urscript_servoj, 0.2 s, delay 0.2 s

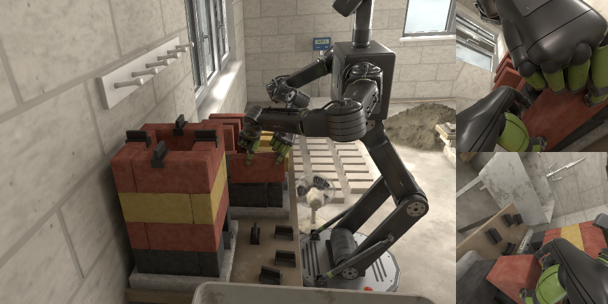R joints 67 -11 -88 100 33 -70 14, 327 252 242, 45 1 -89, 1 100 2, 31, tips 14 16 124, 15 80 125, 6 45 63, -10 43 56, -22 42 51. L joints 85 73 -96 111 111 -49 -70, 432 254 242, 28 0 -96, 1 100 0, 32, tips 18 -14 124, 17 -78 126, 6 -45 63, -10 -43 56, -22 -42 51. Torso joints 460. Base. Camera 318 1354 813, 15 -88 -44, -99 -14 -7
servoj([1.1754, -0.1927, -1.5386, 1.7445, 0.5846, -1.2278, 0.2408]) # right
rq_move(173) # right
set_thumb([0.014, 0.016, 0.124]) # right
set_index([0.015, 0.080, 0.125]) # right
set_middle([0.006, 0.045, 0.063]) # right
set_ring([-0.010, 0.043, 0.056]) # right
set_little([-0.022, 0.042, 0.051]) # right
servoj([1.4808, 1.2748, -1.6713, 1.9325, 1.9440, -0.8521, -1.2231]) # left
rq_move(170) # left
set_thumb([0.018, -0.014, 0.124]) # left
set_index([0.017, -0.078, 0.126]) # left
set_middle([0.006, -0.045, 0.063]) # left
set_ring([-0.010, -0.043, 0.056]) # left
set_little([-0.022, -0.042, 0.051]) # left
set_torso([0.460])
set_base([0.000, 0.000, 0.0000])

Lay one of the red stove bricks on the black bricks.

servoj([1.1687, -0.1888, -1.5470, 1.7539, 0.5685, -1.2314, 0.2510]) # right
rq_move(212) # right
set_thumb([0.017, 0.047, 0.116]) # right
set_index([0.018, 0.050, 0.118]) # right
set_ring([-0.011, 0.043, 0.056]) # right
servoj([1.4785, 1.2732, -1.6676, 1.9322, 1.9471, -0.8520, -1.2266]) # left
rq_move(211) # left
set_thumb([0.016, -0.045, 0.117]) # left
set_index([0.019, -0.046, 0.117]) # left
set_middle([0.006, -0.044, 0.063]) # left
set_little([-0.021, -0.041, 0.052]) # left
set_base([0.000, 0.000, 0.0002])
